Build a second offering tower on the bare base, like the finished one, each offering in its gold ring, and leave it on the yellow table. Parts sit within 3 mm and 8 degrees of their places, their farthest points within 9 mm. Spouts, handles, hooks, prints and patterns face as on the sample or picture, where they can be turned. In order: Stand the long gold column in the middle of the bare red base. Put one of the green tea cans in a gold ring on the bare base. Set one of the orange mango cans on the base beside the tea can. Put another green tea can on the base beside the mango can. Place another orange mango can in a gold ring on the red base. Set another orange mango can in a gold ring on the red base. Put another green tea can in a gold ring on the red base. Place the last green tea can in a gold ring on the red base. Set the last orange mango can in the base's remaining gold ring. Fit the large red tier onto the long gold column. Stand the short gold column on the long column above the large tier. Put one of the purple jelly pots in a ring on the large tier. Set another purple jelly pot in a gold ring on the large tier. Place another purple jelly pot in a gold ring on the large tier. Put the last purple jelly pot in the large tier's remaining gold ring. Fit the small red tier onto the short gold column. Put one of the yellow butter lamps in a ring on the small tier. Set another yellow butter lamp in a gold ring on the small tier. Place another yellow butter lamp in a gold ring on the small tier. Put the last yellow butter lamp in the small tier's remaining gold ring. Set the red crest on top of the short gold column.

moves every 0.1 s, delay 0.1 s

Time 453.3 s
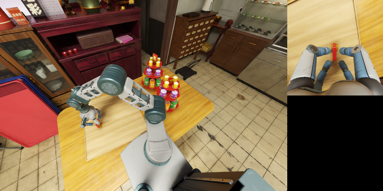C551 R411673327500600500422500562044t500468658i531500657m500531657r469500658e471568323

hold
R501505501
R502512501500499500500
R502517501
R500518500
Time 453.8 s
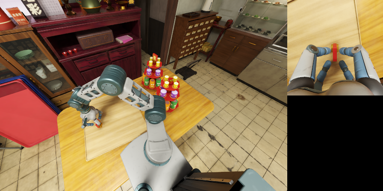C551 R411675328500600500421500562044t500468658i531500657m500531657r469500658e470568323

R500517500
R500516500t500501500i499500500m500499500r501500500
R501512500
R500508500
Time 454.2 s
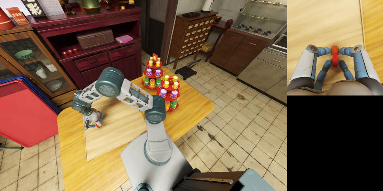C551 R411683328500600500421500562044t500468658i531500657m500531657r469500658e467572323

R500504500
hold
hold
Rt500506500i495500500m500495500r505500500
hold
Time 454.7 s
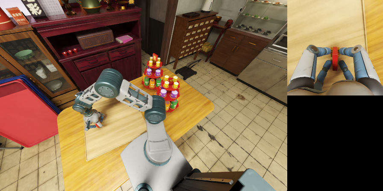C551 R411685328500600500421500562042t500469658i530500657m500530657r470500658e466573323

Rt500506500i495500500m500495500r505500500
Rt500506500i495500500m500495500r505500500
Rt500506500i495500500m500495500r505500500
Rt500506500i495500500m500495500r505500500
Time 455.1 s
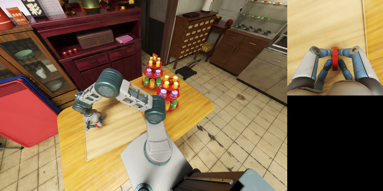C551 R411685328500600500421500562029t500477658i525500657m500525657r475500658e466573323

Rt500501499i499500500m500495500r505500500
Rt500503499i498500499m500498499r502500499
Rt500511494i484500492m500485492r514500492
Rt500520489i471500483m500473483r527500483
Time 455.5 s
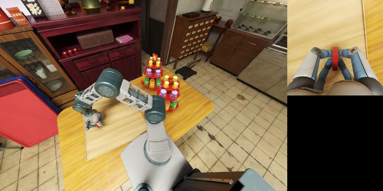C551 R411685328500600500421500562022t500480658i522500658m500521658r479500658e466573323

Rt500525485i464500476m500465476r534500477
Rt500523486m500466477
Ri466500478m500467478r532500479
Rt500522487
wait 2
R500496500
R501490501
